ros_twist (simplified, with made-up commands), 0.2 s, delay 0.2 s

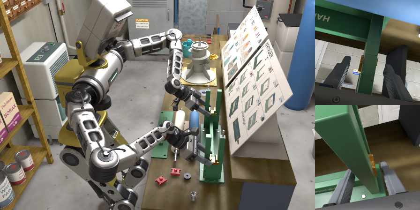R 541 -192 117, 80 7 -60, 8 -100 0, 48. L 515 126 116, 79 6 -60, -9 100 -1, 60. Base. Camera 551 -1046 949, -19 80 -57, 98 21 -3

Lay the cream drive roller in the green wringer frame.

right_twist: {linear: {x: -0.115, y: -0.010, z: 0.033}, angular: {x: 0.82, y: 0.37, z: -0.56}}
right_gripper: {position: 0.048}
left_twist: {linear: {x: -0.112, y: -0.055, z: 0.002}, angular: {x: -0.79, y: 0.50, z: 0.72}}
left_gripper: {position: 0.060}
cmd_vel: {linear: {x: 0.000, y: 0.000}, angular: {z: 0.00}}
